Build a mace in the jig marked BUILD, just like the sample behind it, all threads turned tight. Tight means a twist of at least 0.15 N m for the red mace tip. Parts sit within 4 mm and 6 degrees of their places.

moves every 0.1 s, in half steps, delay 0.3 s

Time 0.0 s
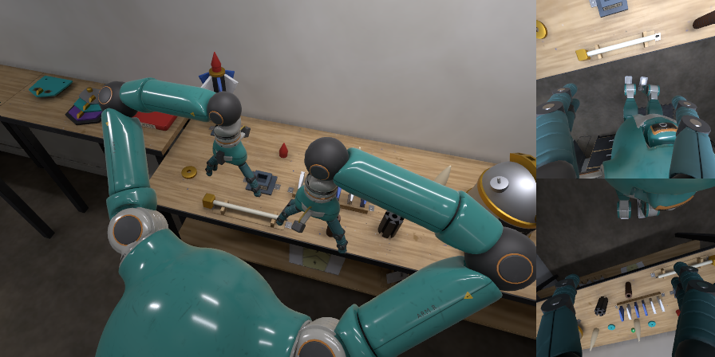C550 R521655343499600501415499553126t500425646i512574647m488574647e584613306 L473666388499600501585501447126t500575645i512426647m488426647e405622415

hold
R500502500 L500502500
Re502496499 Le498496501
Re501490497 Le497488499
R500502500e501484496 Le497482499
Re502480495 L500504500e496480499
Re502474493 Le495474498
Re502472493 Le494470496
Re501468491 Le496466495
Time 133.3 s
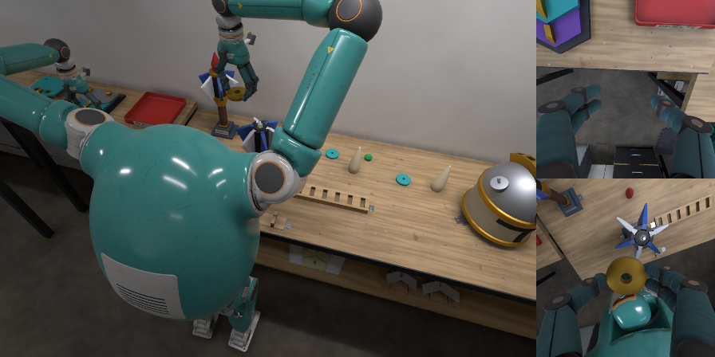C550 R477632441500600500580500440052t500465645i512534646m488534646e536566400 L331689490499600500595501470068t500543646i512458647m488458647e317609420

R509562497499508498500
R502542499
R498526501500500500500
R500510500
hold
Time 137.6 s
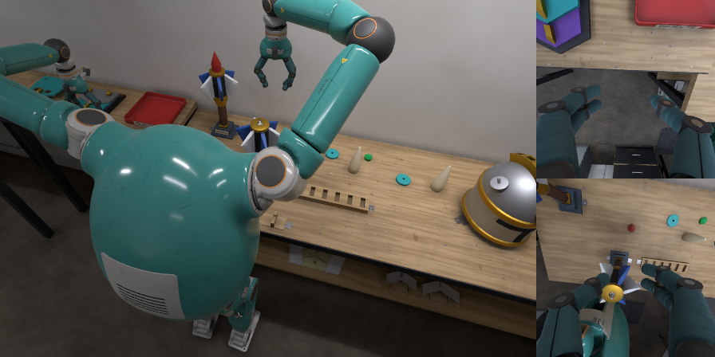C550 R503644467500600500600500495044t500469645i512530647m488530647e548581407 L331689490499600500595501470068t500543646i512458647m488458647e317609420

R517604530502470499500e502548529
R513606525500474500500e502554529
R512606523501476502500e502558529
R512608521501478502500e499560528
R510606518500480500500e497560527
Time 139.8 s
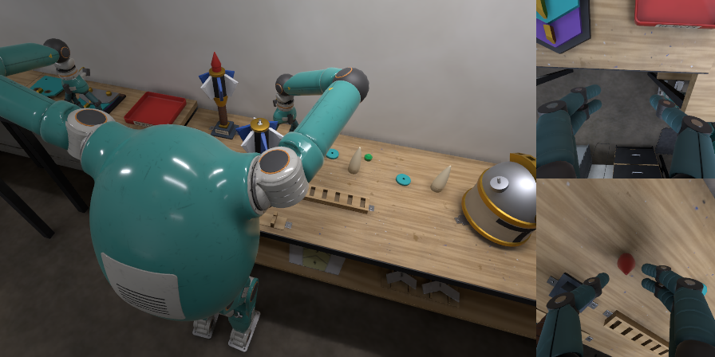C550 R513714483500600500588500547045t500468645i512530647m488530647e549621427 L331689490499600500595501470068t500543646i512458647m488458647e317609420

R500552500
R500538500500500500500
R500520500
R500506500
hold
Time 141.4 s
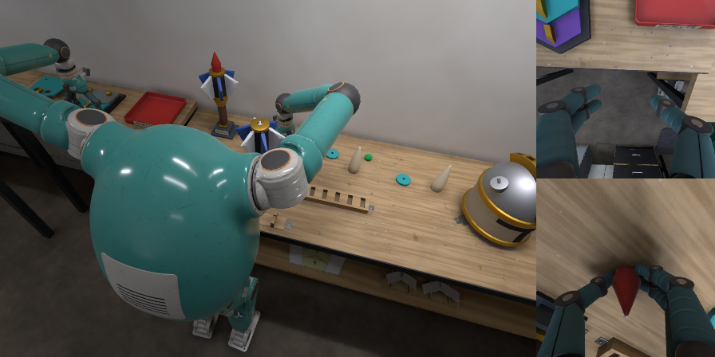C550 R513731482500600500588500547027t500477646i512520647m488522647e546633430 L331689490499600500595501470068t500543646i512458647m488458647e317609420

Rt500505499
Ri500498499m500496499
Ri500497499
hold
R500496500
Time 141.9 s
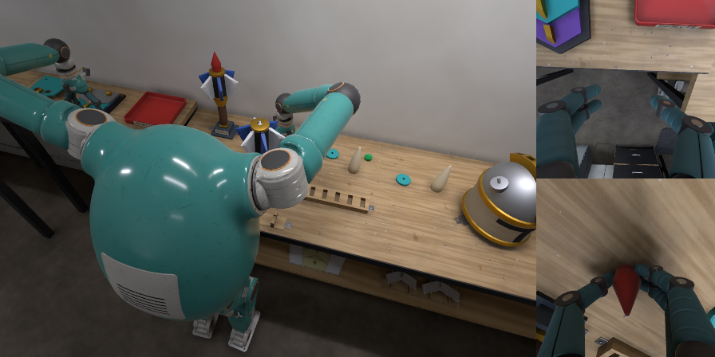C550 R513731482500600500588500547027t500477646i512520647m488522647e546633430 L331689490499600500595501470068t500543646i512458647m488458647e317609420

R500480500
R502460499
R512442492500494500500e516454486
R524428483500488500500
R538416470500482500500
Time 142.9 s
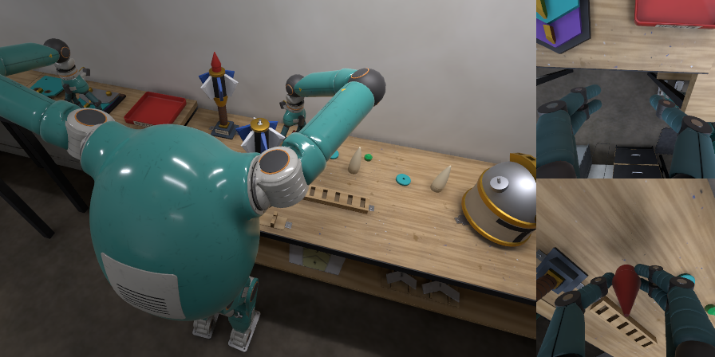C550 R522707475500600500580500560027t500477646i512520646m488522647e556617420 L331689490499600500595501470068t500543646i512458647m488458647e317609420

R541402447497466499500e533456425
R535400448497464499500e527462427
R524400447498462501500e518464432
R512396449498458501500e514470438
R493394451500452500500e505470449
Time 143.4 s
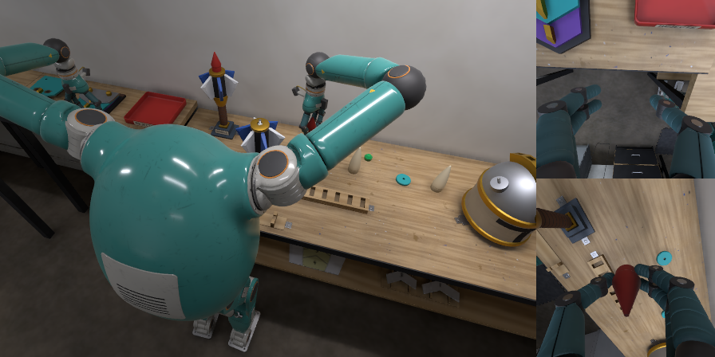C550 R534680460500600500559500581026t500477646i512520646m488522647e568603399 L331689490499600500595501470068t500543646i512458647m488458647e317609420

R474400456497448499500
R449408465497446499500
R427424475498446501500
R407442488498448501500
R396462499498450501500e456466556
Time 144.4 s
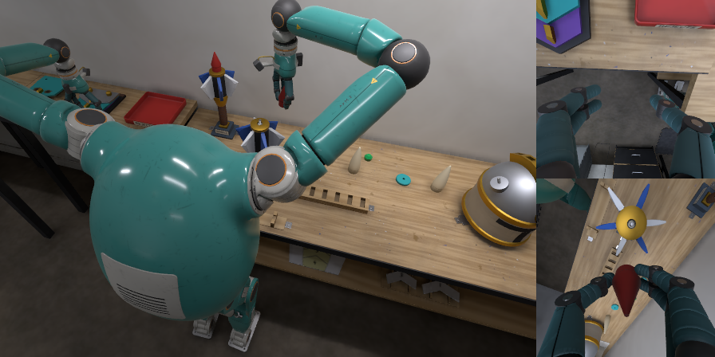C550 R506642445501600500472500596026t500477646i512520646m488522647e562586394 L331689490499600500595501470068t500543646i512458647m488458647e317609420

R494536502500496500500
R500524500
R500510500
hold
hold
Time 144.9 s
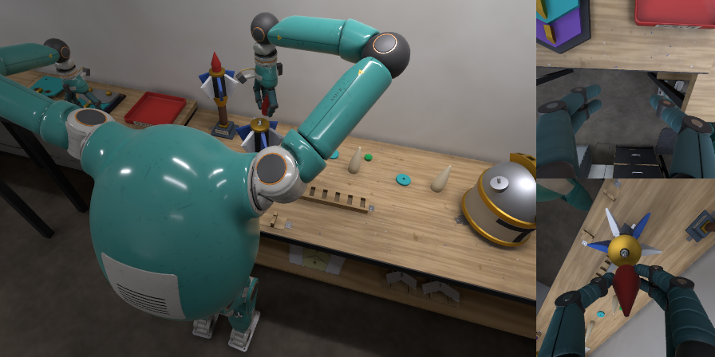C550 R496651446501600500460501592026t500477646i512520646m488522647e556587404 L331689490499600500595501470068t500543646i512458647m488458647e317609420

hold
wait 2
R487504494501500497500
R476506487502500495500
R471506485502500495500
R474506486502500495500
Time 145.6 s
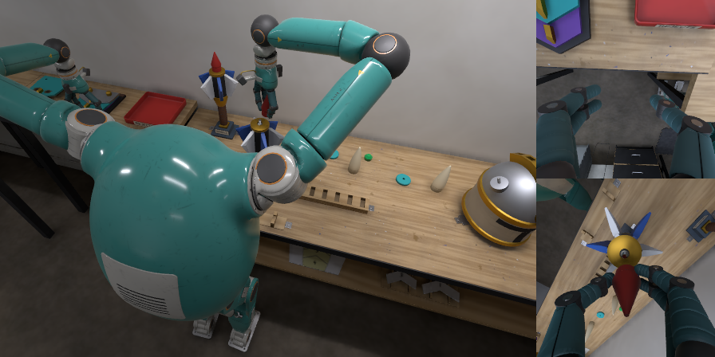C550 R496651446500600500460500592026t500477646i512520646m488522647e556587404 L331689490499600500595501470068t500543646i512458647m488458647e317609420

R485512493
R495518498e493498505
R502522499
R502518499
R500514500
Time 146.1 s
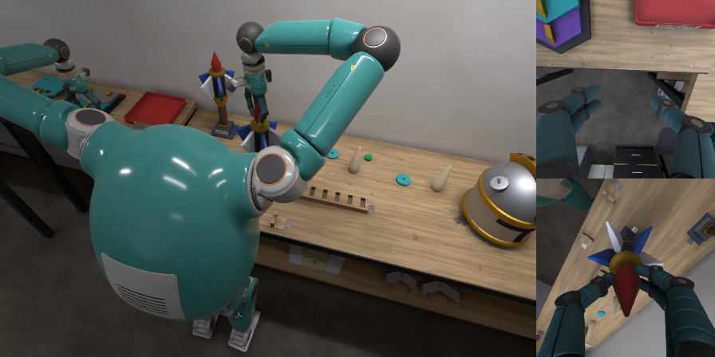C550 R490654443505600502460500592026t500477646i512520646m488522647e552586408 L331689490499600500595501470068t500543646i512458647m488458647e317609420

Ri500498500m500495498
hold
hold
R500502500500546500500t500507498i500496499m500494498
R498502501499592498500t500511496i500494498m500491497e484478497
R499502503499610498500t500512496i500493498m500490497
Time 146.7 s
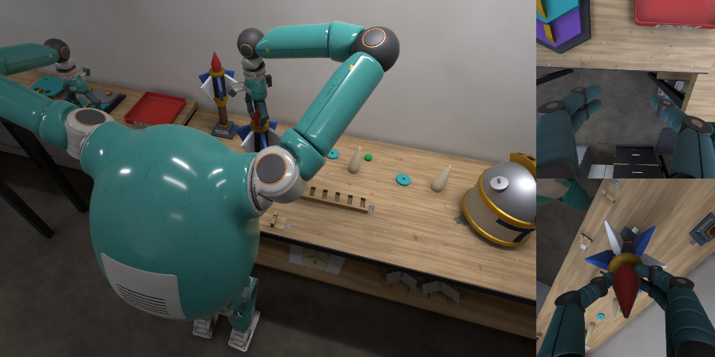C550 R490657443504600502460500592026t500477646i512520647m488521647e552586408 L331689490499600500595501470068t500543646i512458647m488458647e317609420

R499500503501612497500
R501500502501610497500e487478492
R501502502502610499500e485474488
R501500502502612499500
R503500501500610500500e487476488
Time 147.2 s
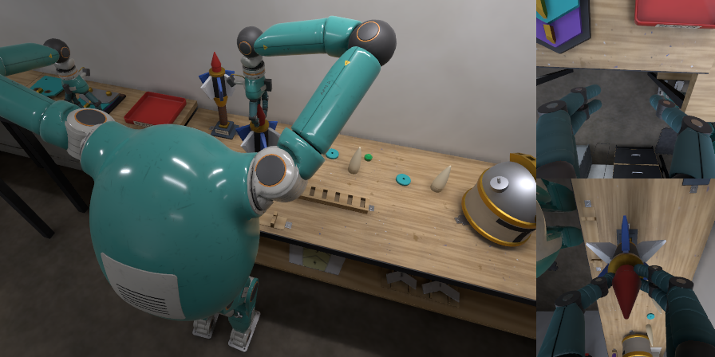C550 R489657444505600498534501594025t500478645i512519646m488521646e549582408 L331689490499600500595501470068t500543646i512458647m488458647e317609420

R503502501500610500500
R503502501501610497500
R503502501499610498500e483474483
R502502499501610497500
R502502499501610497500
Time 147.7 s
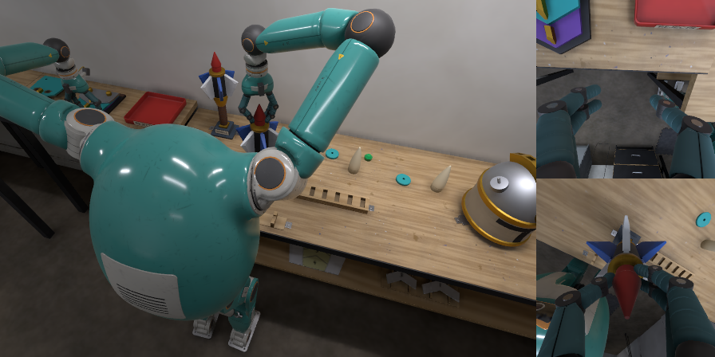C550 R490657444500600495598501518025t500478645i512519646m488521647e545576404 L331689490499600501595501470068t500543646i512458647m488458647e317608420

R504500499501610497500e494484483
R504502499499610498500e506498492
R501502497500610500500e510502492
R501502497502610499500e500494489
R501502497501612497500e497494492
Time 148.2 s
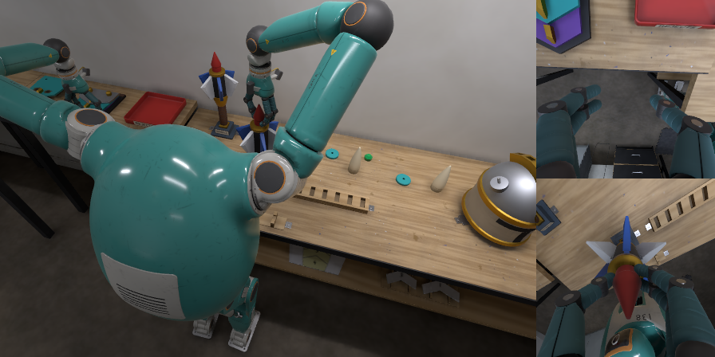C550 R490657444496600497565501424025t500479645i512519646m488521647e542569399 L331689490499600500596501470068t500543646i512458647m488458647e317609420

R501500497499612498500e500496494
R501502497499610498500e496494495
R499502498501610497500e495494498
R499502496501610497500e499500503
R499502496502610499500e499502503
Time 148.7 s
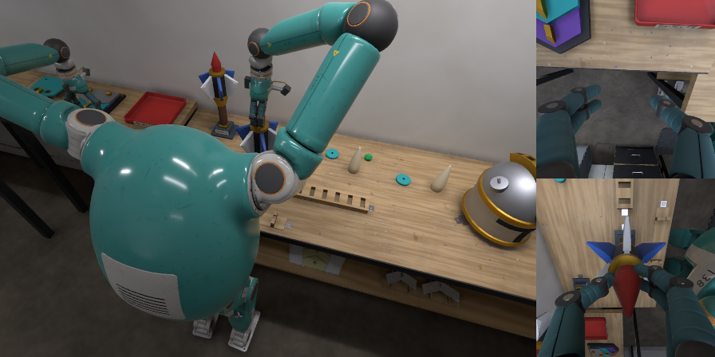C550 R491657444495600502467500406025t500479645i512519647m488521647e543568397 L331689490499600500595501470068t500543646i512458647m488458647e317609420

R499502498500610500500e495500504
R497502499499612498500
R497502499501608497500
R497502499501598497500
R497502499500586500500e443466488
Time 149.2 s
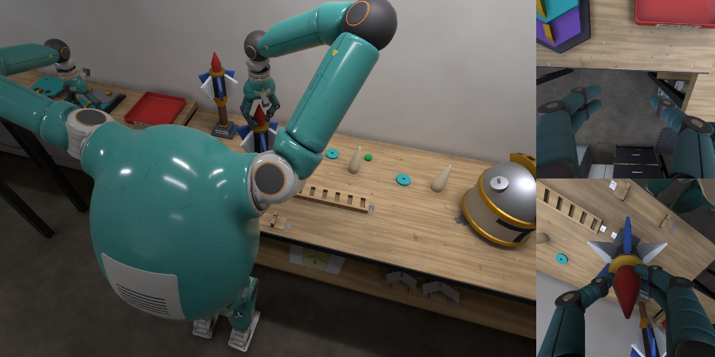C550 R491657443499600505402500481025t500479645i512519646m488521646e542568396 L331689490499600500595501470068t500543646i512458647m488458647e317609420

R500502500500570500500
R502502499500540500500
R500502500
hold
hold
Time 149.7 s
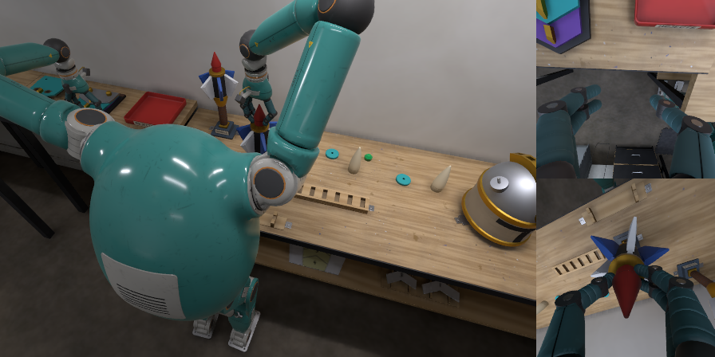C550 R490657443503600503421500562025t500478645i512519646m488521646e527558393 L331689490499600500595501470068t500543646i512458647m488458647e317609420

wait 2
Rt500507498i500495499m500493499
Rt500502500i500499500m500498500
Rt500499500i500501500m500501500
Rt500498500i500503500m500502500
Rt500497500i500504500m500504500
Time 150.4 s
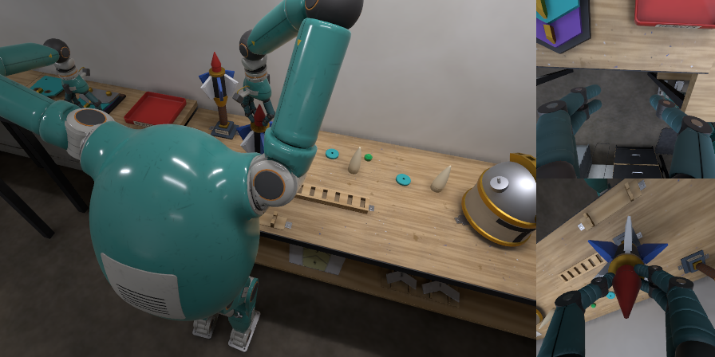C550 R490657443503600503425500567026t500478645i512519647m488522647e524557392 L331689490499600500595501470068t500543646i512458647m488458647e317609420

Rt500496500i500504500m500504500
Rt500498500
hold
R500498500500486500500t500499500i500502500
R500500500500446500500i500502500e541520509
R501500502500410500500e582546522
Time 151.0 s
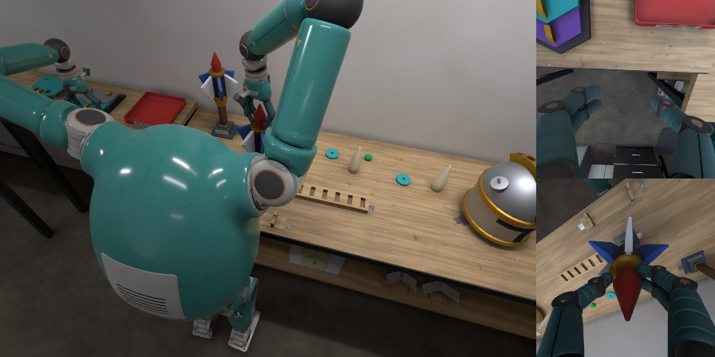C550 R490658443503600503425500566034t500474646i512524647m488526647e524557392 L331689490499600500595501470068t500543646i512458647m488458647e317609420

R503500503499396503500e590556526
R503498503499394503500e576556522
R501498502501394502500
R501502502498394501500
R499498503500394500500
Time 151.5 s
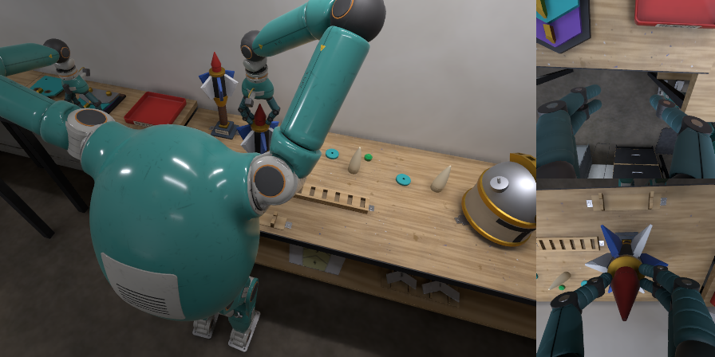C550 R490658443501600504401500515037t500473646i512526647m488527647e537565396 L331689490499600500595501470068t500543646i512458647m488458647e317609420

R501500502499394503500
R501500502499394503500e521528512
R499500503499394503500
R496500501500394500500
R499502503500394500500
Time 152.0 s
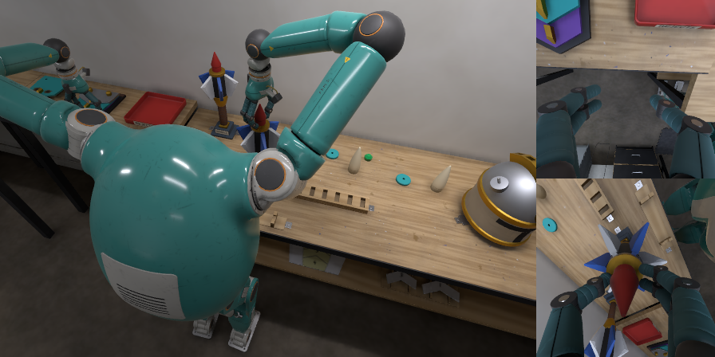C550 R491657444496600503435500424037t500473646i512526647m488527647e549576400 L331689490499600500595501470068t500543646i512458647m488458647e317609420

R499500503499394503500e508524516
R498500501499394503500
R496500499500394500500
R496498501500392500500
R498500501499394503500e503522516
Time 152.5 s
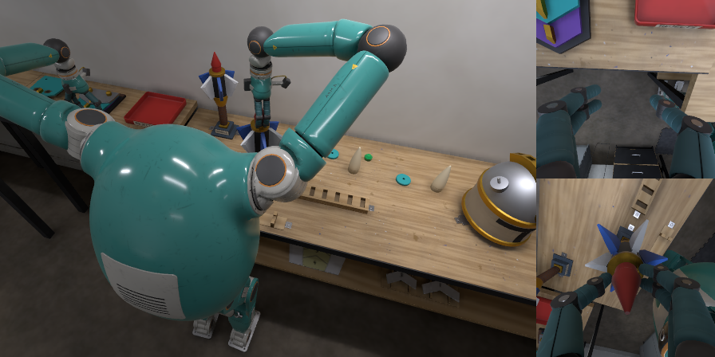C550 R490657444495600499529500404037t500473646i512526647m488527647e553584404 L331689490499600500596501470068t500543646i512458647m488458647e317609420

R499500498499394503500
R499500498501394502500
R499500498500394500500e499518515
R499500498500394500500
R499500498498392501500e500514511
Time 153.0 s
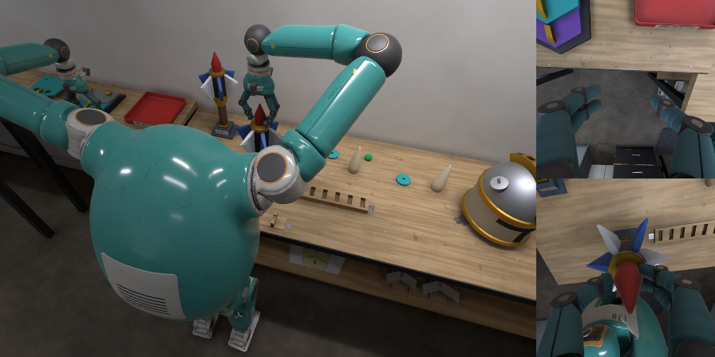C550 R490657444498600495597501474037t500473646i512526647m488527647e554590409 L331689490499600500595501470068t500543646i512458647m488458647e317609420

R499500498499394503500
R499498498501394502500
R501502497500394500500
R502500499500394500500e505518507
R503498501498394501500
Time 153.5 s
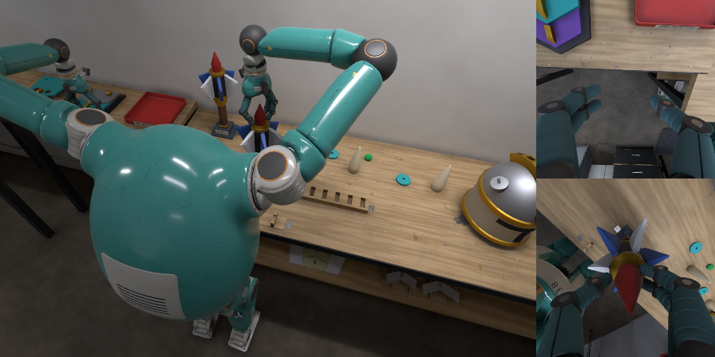C550 R490657444503600496574501568037t500473646i512526647m488527647e554595413 L331689490499600500595501470068t500543646i512458647m488458647e317609420

R503498501498394501500e506518504
R502500499498394501500
R500500500501394502500
R501500502501394502500e509520501
R503500501500408500500t500505500i500495500m500494500
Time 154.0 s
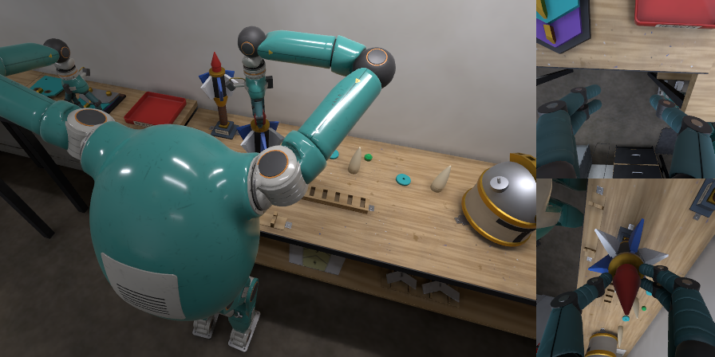C550 R490657443505600500482501598037t500473646i512526647m488527647e556601415 L331689490499600500595501470068t500543646i512458647m488458647e317609420

R500500500500448500500
R500500500500482500500t500505500i500495500m500494500
Ri500495500m500494500
Rt500500499i500495500m500499500
Ri500495500
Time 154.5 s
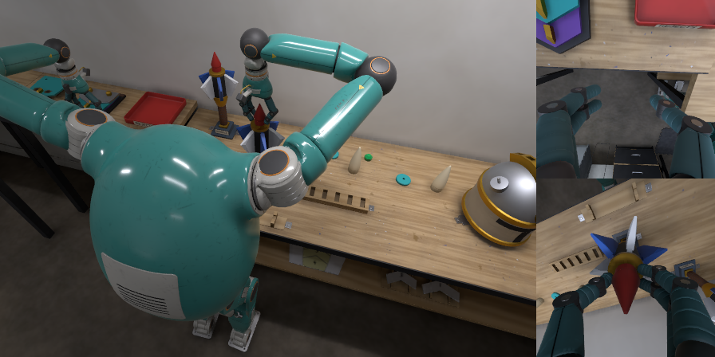C550 R491657444503600504415500553030t500476646i512523647m488523647e558606415 L331689490499600500595501470068t500543646i512458647m488458647e317609420

Rt500505499i500498499m500496499
Rt500510498i500497499m500493498
R500500500500514500500i500497498
R497500499500556500500t500509497i500495498m500493498
R497500499500594500500i500494498m500492498e490476497
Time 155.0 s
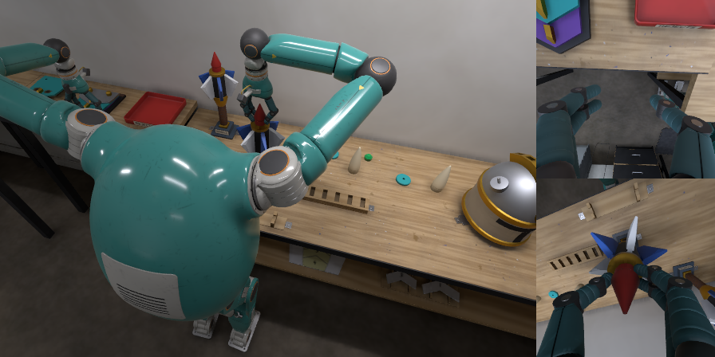C550 R491657444503600504414500552027t500476646i512519647m488521647e558606415 L331689490499600500595501470068t500543646i512458647m488458647e317609420

R499500498499608498500
R500500500499610498500
R498500501500610500500e490478497
R498500501500612500500t500510497i500493498m500491497
R499500498500612500500t500511497m500490497
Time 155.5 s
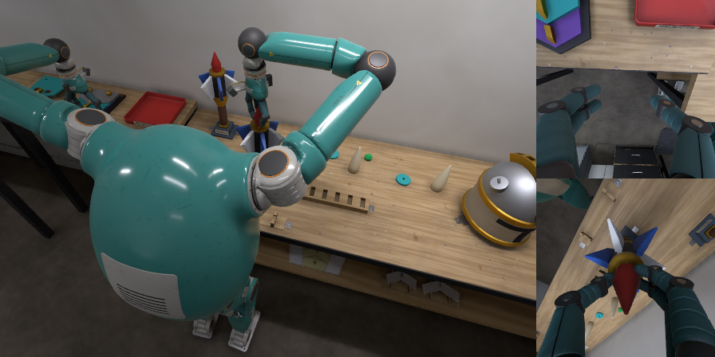C550 R490657443505600501468501595025t500478645i512519646m488521647e556602415 L331689490499600500595501470068t500543646i512458647m488458647e317609420

R499500498499610498500i500492498e495476491
R500500500499610498500t500511496
R499500503502612499500t500510497i500493498m500491497
R498500501502610499500t500511496m500490497e497478486
R500500500499610498500
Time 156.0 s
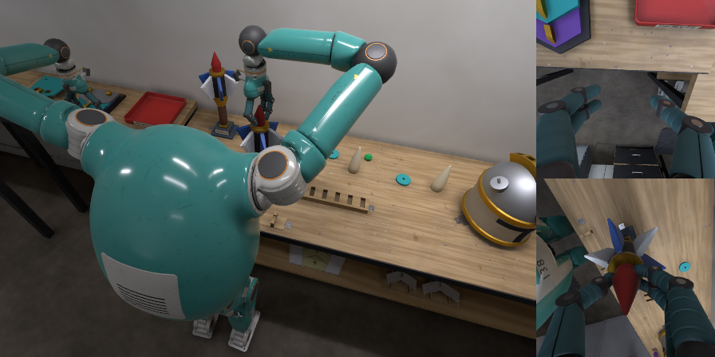C550 R490657443503600496566501575025t500478646i512519646m488521647e555597413 L331689490499600500595501470068t500543646i512458647m488458647e317609420

R500500500499612498500t500508498i500495499m500493498
R501500502500610500500e498478484
R501500502502610499500t500509497i500494498m500492497
R500500500502610499500t500508497i500495498m500493498
R500500500499610498500e496474482
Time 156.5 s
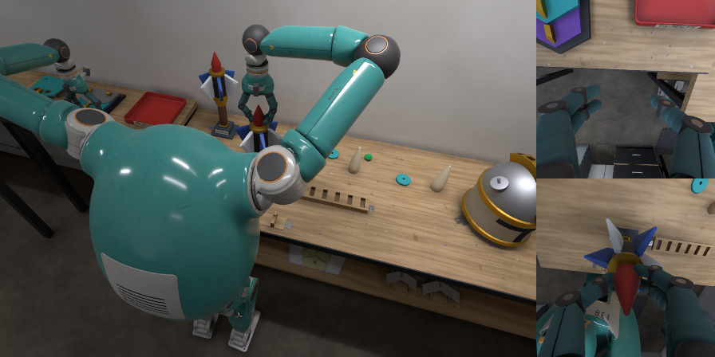C550 R490657444499600495598500480025t500478646i512519647m488521647e554591410 L331689490499600500595501470068t500543646i512458647m488458647e317609420

R501500502499612498500
R501500502502610499500m500492498
R503500501502610499500e491470480
R504500499499610498500
R502500499499612498500t500509498i500494499
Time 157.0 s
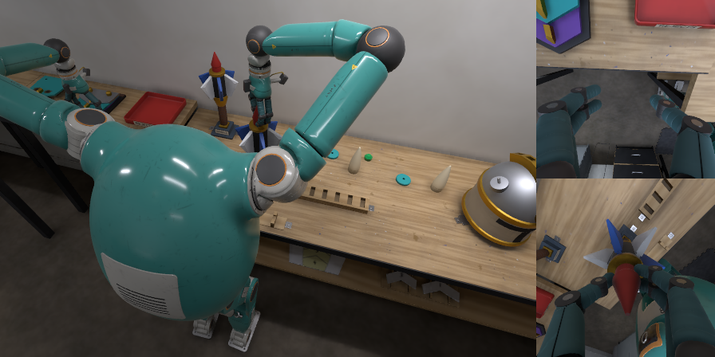C550 R490657444495600499532500405025t500478645i512519646m488521647e553584405 L331689490499600500595501470068t500543646i512458647m488458647e317609420

R500500500501610497500t500510497i500493498m500491497
R502500499501612497500t500511497i500492498m500490497e475464483
R501500497502612499500
R501500497502610499500
R501500497499610498500t500511496
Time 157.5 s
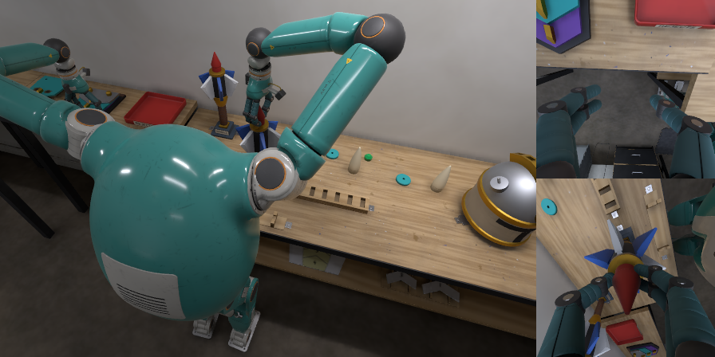C550 R490657444497600503434500425025t500478645i512519646m488521647e549577401 L331689490499600500595501470068t500543646i512458647m488458647e317609420

R502500499499612498500e458464489
R500500500501612497500
R499500498501598497500
R499500498502554499500
R502500499500516500500t500509497i500494498m500492498
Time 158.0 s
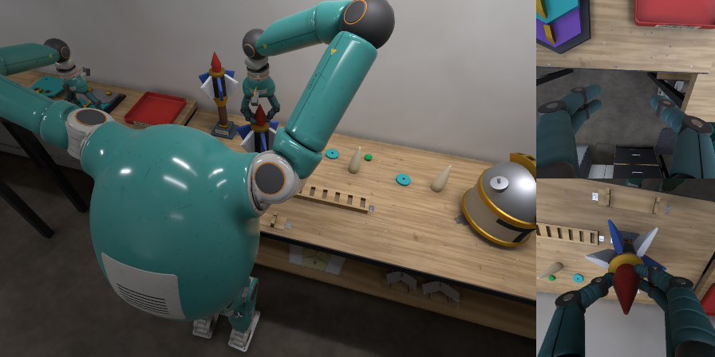C550 R491657444501600504402500520025t500478645i512519646m488521647e541567397 L331689490499600500595501470068t500543646i512458647m488458647e317609420

R502500499t500508498i500495498
hold
Rm500493498
Rt500505498i500497499m500495499
Rt500501500i500499500m500499500
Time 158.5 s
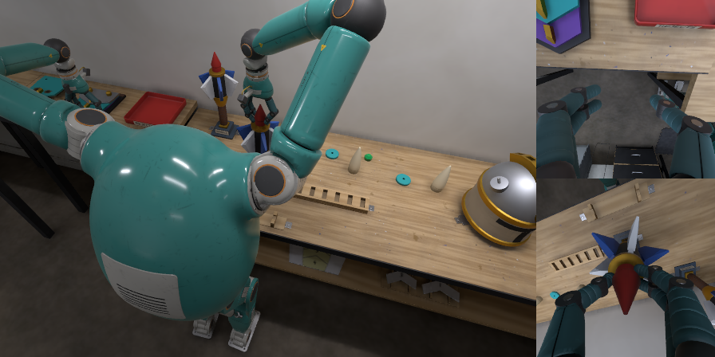C550 R491657444503600504415500552025t500478646i512519646m488521647e535564396 L331689490499600500595501470068t500543646i512458647m488458647e317609420

Rt500499500i500501500m500501500
Rt500498500i500503500m500503500
Rt500497500i500504500m500504500
Rt500496500i500505500m500505500
Ri500504500
Ri500503500
Rt500500499m500500499
hold
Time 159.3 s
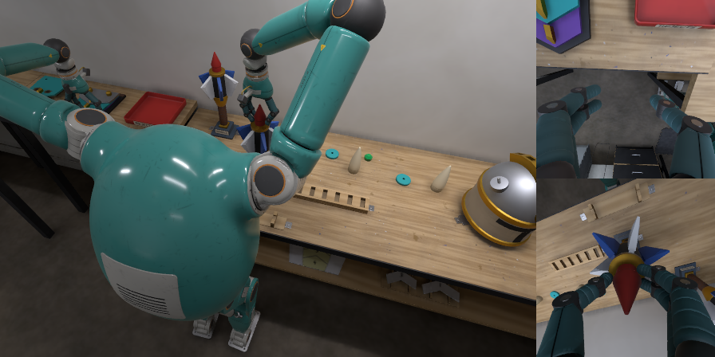C550 R491657444503600504415500552035t500473646i512524646m488526647e535564396 L331689490499600500595501470068t500543646i512458647m488458647e317609420

R500500500500486500500
R501500502500446500500
R501500502501408502500
R501500502499392503500e541532509
R499500503498390501500
R498500501498388501500
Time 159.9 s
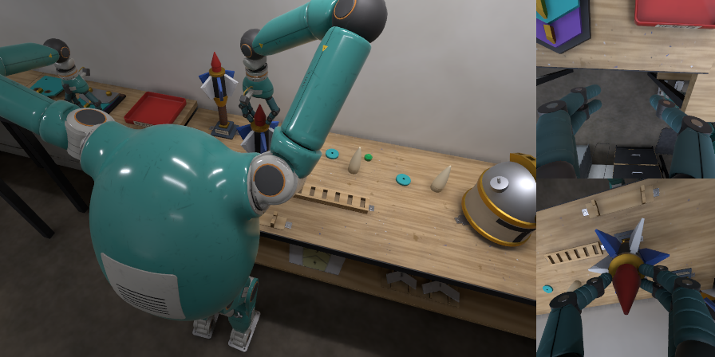C550 R490657444502600504407501536037t500473645i512526646m488526646e537565396 L331689490499600500595501470068t500543646i512458647m488458647e317609420

R498498501499388503500
R499500503499390503500e526530512
R499500503501390502500
R498500501501388502500
R498502501498390501500e516526516
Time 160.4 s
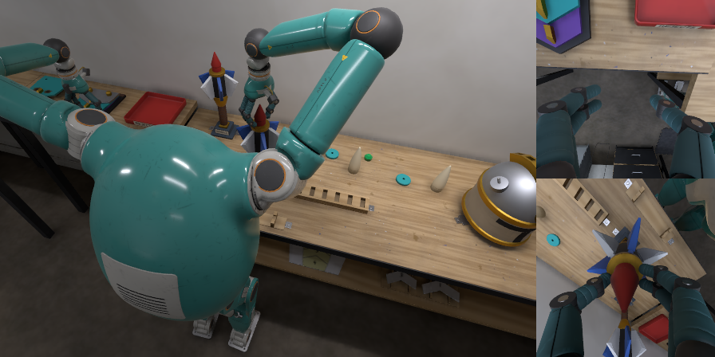C550 R490657444497600504422500438037t500473645i512526646m488526646e548575400 L331689490499600500595501470068t500543646i512458647m488458647e317609420

R498500501498390501500
R497500499499390503500
R497500499501390502500
R500500500501390502500e503522516
R500500500498390501500
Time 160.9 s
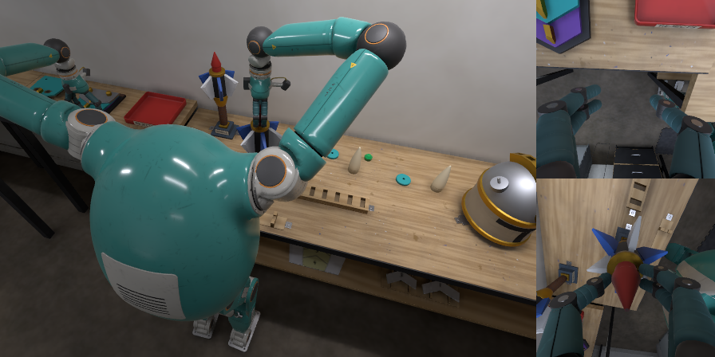C550 R490657444495600499515500401037t500473645i512526646m488526646e552582404 L331689490499600500595501470068t500543646i512458647m488458647e317609420

R497500499500388500500
R497502499499388503500e500524519
R499500498499390503500
R500500500501388502500
R500500500500390500500e500516513
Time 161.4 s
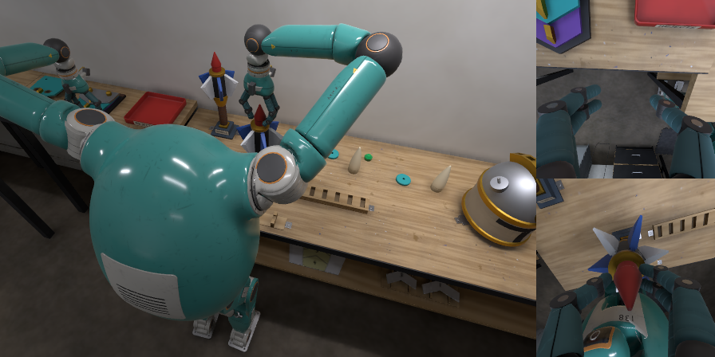C550 R490657444498600496593500464037t500473645i512526646m488526646e554590409 L331689490499600500595501470068t500543646i512458647m488458647e317609420

R499500498500390500500
R499500498500390500500
R502500499498390501500e503520509
R502500499498388501500
R500500500499390503500
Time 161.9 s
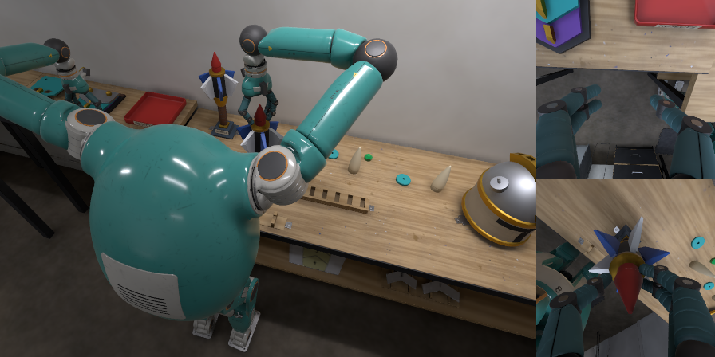C550 R490657444503600496578500562037t500473645i512526646m488526646e554595413 L331689490499600500595501470068t500543646i512458647m488458647e317609420

R500500500499390503500e508518504
R502500499500390500500
R502500499500390500500
R500500500500390500500e509522501
R501500502500402500500t500504500i500495500m500496500
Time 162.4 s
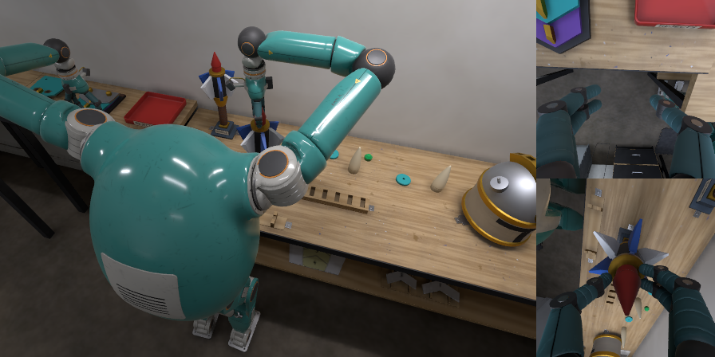C550 R490657443505600500485501599037t500473645i512526646m488526646e556601415 L331689490499600500595501470068t500543646i512458647m488458647e317609420

R500500500500444500500
Rt500504500
Rt500504500i500495500m500496500
Rt500499500i500495500m500499500
Rm500501500
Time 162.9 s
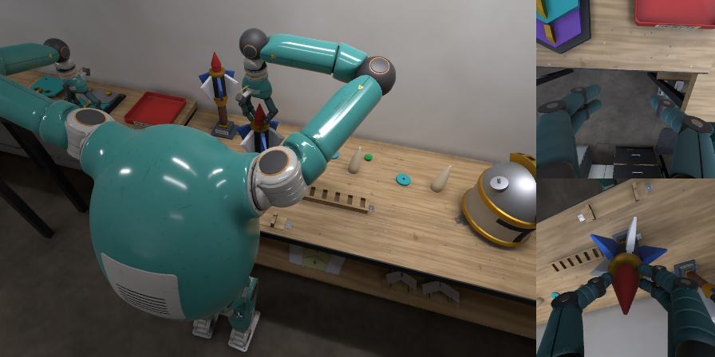C550 R490657443503600504415501553031t500475645i512523646m488524646e558606415 L331689490499600500595501470068t500543646i512458647m488458647e317609420

Rt500501500i500499500m500499500
Rt500507498i500498499m500496499
Rt500510498i500497499m500494499
Rt500506498i500498499m500497499
R500500500500512500500t500506499i500496499m500496499
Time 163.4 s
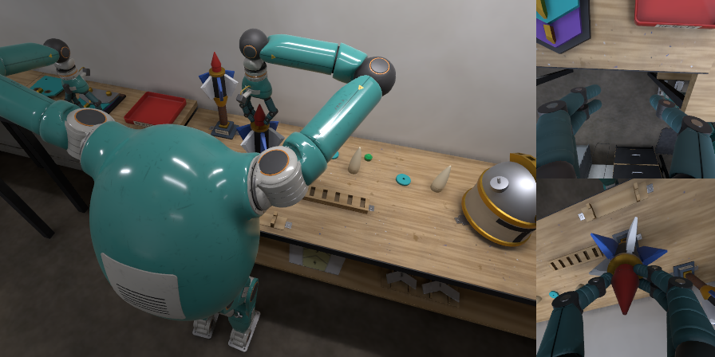C550 R490657443503600504415501552029t500475645i512519647m488523646e558606415 L331689490499600500595501470068t500543646i512458647m488458647e317609420

R500500500500554500500t500506498i500495498m500494498
R498500501500592500500t500507498e493476498
R498500501500606500500t500508498i500494499
R500498500500606500500i500494499m500494499
R500498500500606500500e492478494
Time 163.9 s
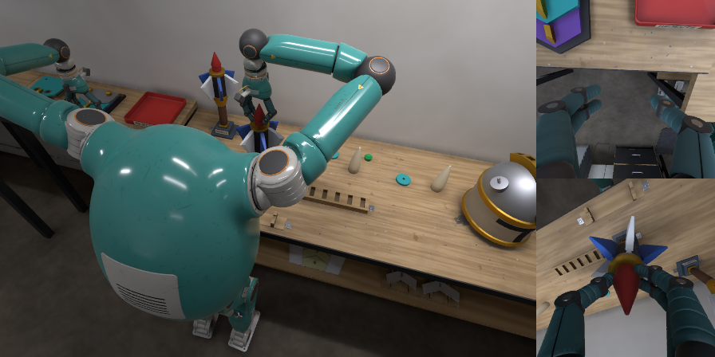C550 R490657443504600504425500566026t500478645i512519646m488522646e557606415 L331689490499600500595501470068t500543646i512458647m488458647e317609420

R500500500500608500500i500494498m500493499
R498500501499610498500t500508497m500493498
R498500501499608498500t500509497e494478494
R500500500501608497500i500494498m500493498
R500500500502608499500i500493498
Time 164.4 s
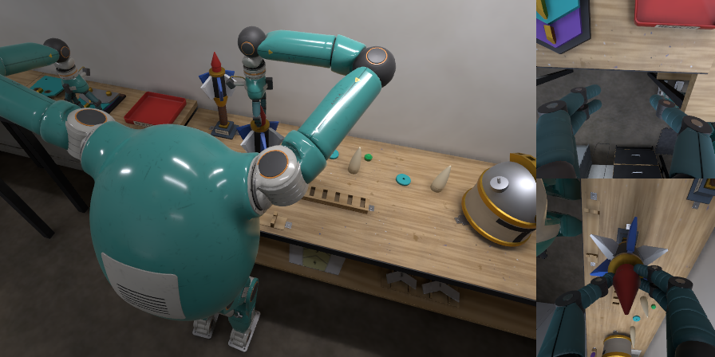C550 R490657443504600499516500599025t500478645i512519647m488522646e555599414 L331689490499600500595501470068t500543646i512458647m488458647e317609420

R500500500500606500500t500510497m500492498e499478485
R500500500500608500500
R501500502501608497500
R501500502499606498500e499478485
R501500502500608500500
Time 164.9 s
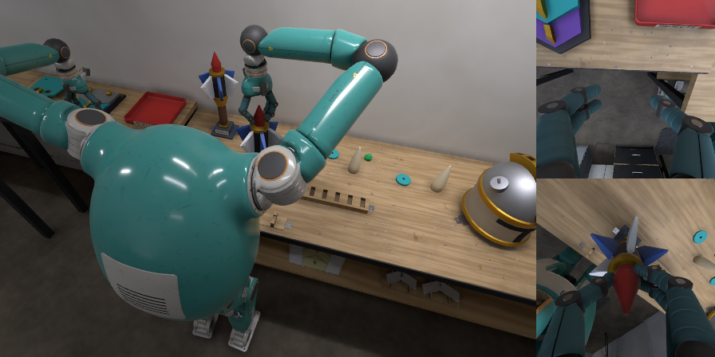C550 R490657444501600495592501538025t500478645i512518646m488522646e554594412 L331689490499600500595501470068t500543646i512458647m488458647e317609420

R502500499502608499500
R502500499501608497500e498476482
R502500499499608498500
R502500499500608500500
R502500499502608499500e493474481
